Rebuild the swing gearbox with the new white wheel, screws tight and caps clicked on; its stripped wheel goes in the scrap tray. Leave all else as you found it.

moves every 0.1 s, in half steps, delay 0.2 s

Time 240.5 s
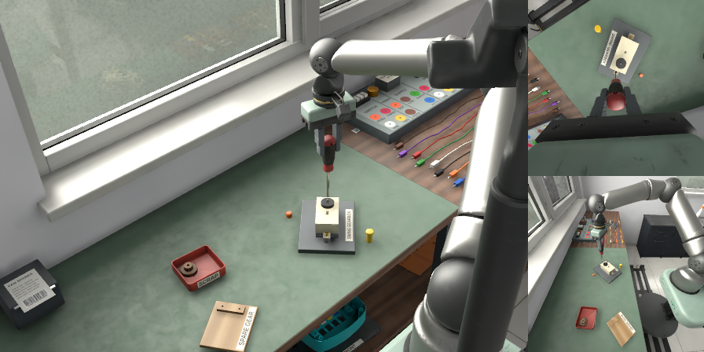C538 R524709542501600499407501463029e597638491

hold
R500504500498500501500
R500508500498502501500
R499508498498518501500
R499508498498540501500
R499508498498562501500
R499506498498578501500e488480487
R499506498500584500500
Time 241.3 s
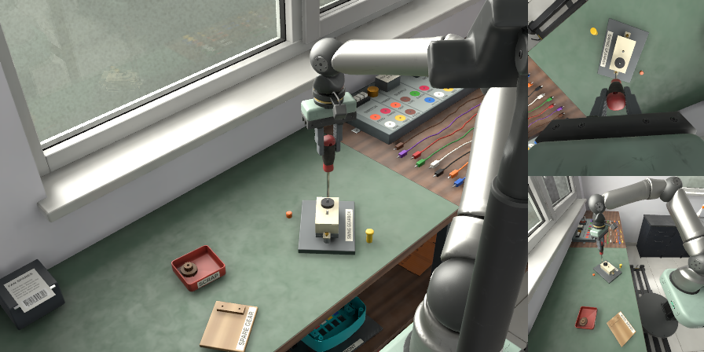C538 R524709542500600499401500484029e595635490

R498506501498586501500
R498506501498588501500e482478488
R498506501500588500500
R499506498500586500500
R500506500498586501500
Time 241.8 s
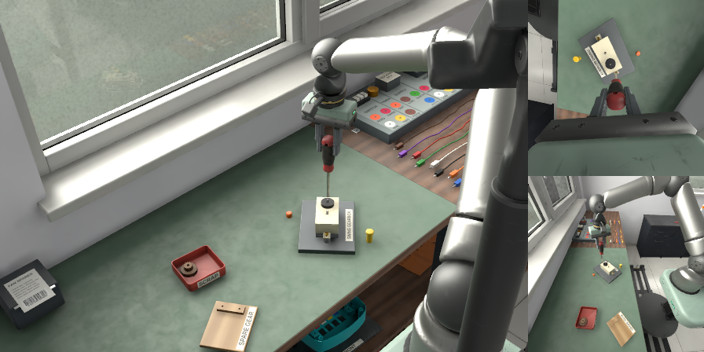C538 R523709542499600499426500567029e590628485

R500506500498586501500e478480488
R498506501499584498500
R500506500500570500500
R500506500498550501500
R500506500498528501500
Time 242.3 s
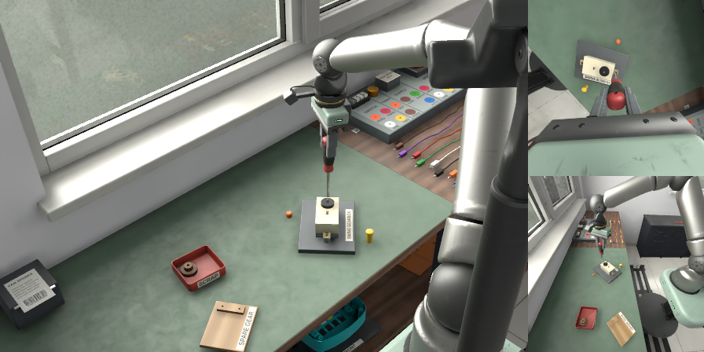C538 R523709542498600501493499600029e584621480

hold
hold
hold
R502506499
R502506499498504501500
R502506499498524501500
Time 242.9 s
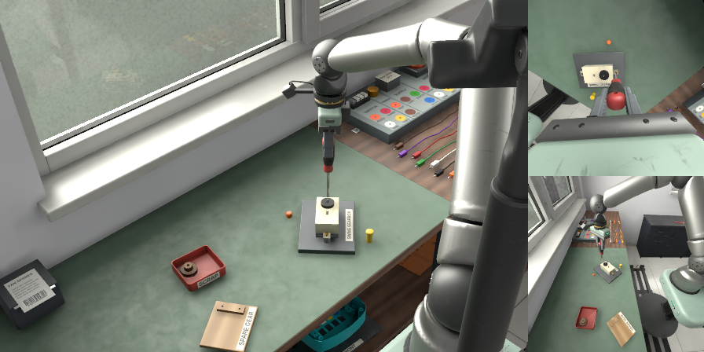C538 R523709542498600501505499600029e583620479

R502506499499546498500e490494496
R501508497499574498500
R502508499497596499500
R502508499497604499500
R501508497497606499500e469486487
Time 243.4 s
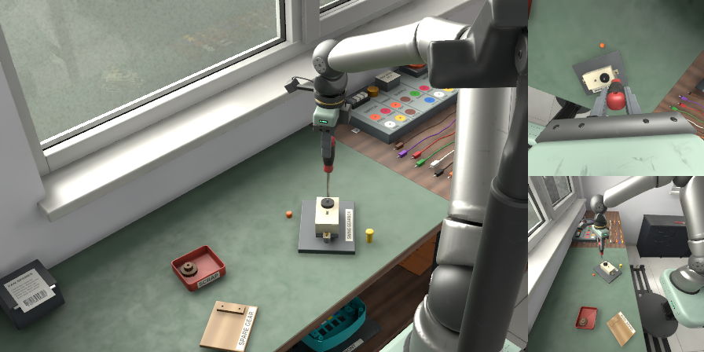C538 R523709542498600502548499588029e578617477

R501508497497606499500e471490488
R501508497497606499500e470492491
R501508497497606499500
R501508497498606501500
R501508497498606501500
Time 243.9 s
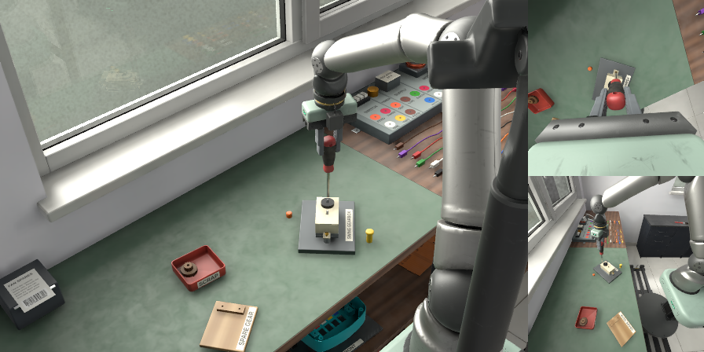C538 R524709542500600503600500507029e570613472

R499508498498606501500
R499508498498604501500e478498498
R499508498498606501500e480500499
R499508498498606501500e478500498
R499506498498606501500
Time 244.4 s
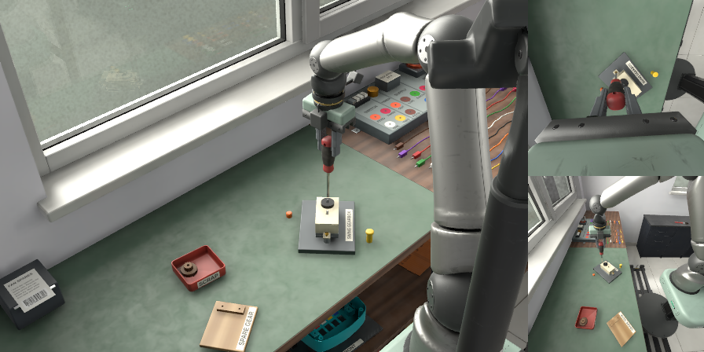C538 R524709542502600502559501419029e562611470

R499506498498606501500
R499506498498602501500
R499506498498584501500
R499506498500562500500
R497506499500534500500
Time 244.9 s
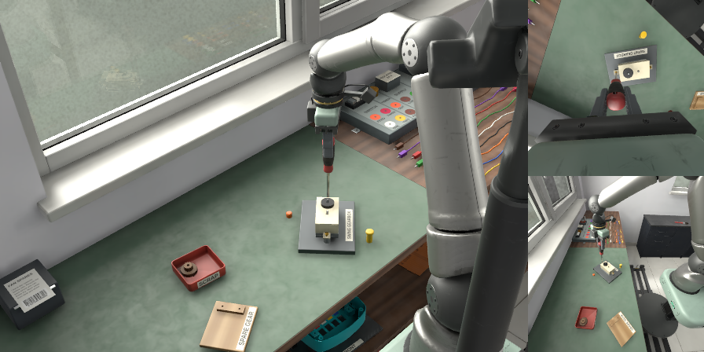C538 R524709542502600500466500406029e556611468

hold
hold
R499498498498492501500
R499492498498480501500
R499492498498464501500e516498502
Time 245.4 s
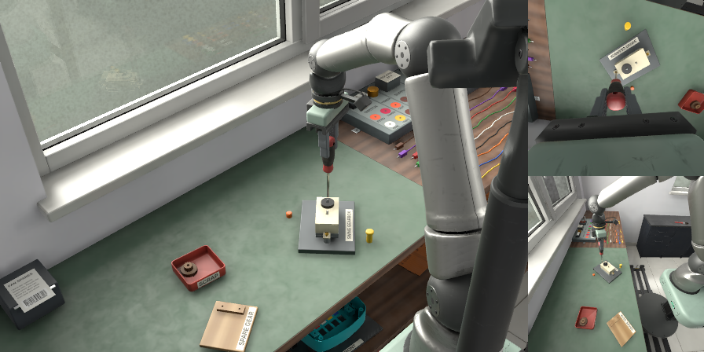C538 R524709542502600499448500415029e555611468

R502496499500446500500e519500505
R503498501500420500500
R498498501501400502500
R499500503500392500500
R500500500500390500500
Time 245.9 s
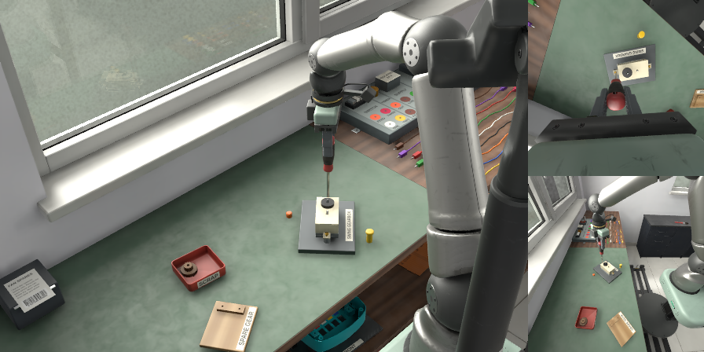C538 R524708542502600500500500400029e559611469

R500500500498390501500e530506509
R501500502500390500500
R501500502500390500500
R499498498500390500500e529506512
R500500500500388500500
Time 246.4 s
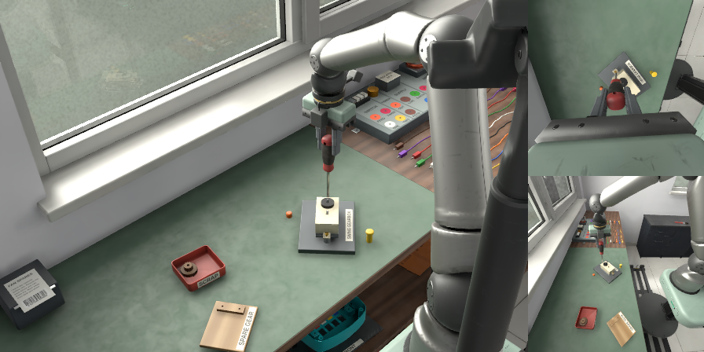C538 R524708542501600502587500451029e566612471

R500500500500388500500
R498500501500390500500e532514515
R498500501500390500500
R500500500500390500500
R500500500500390500500e536520520
